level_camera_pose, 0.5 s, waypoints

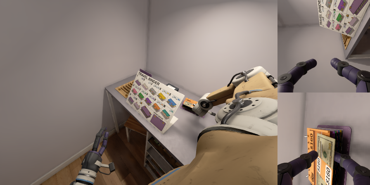R 470 605 540, 49 64 58, -39 76 -51, 21, tips 0 -19 146, 0 19 147. L -152 440 253, 14 0 99, 0 100 0, 25, tips 0 21 146, 0 -21 147. Base. Head -40 39. Camera 669, 0 63 77, 100 0 0
R618651385549564558461576449021t500500500i500500500 L462610313514500599500600500025t500500500i500500500 B500500500 E500500

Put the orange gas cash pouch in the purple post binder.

R609650385538577551455564437020i500499500 Lt500500499i500499499 E501500
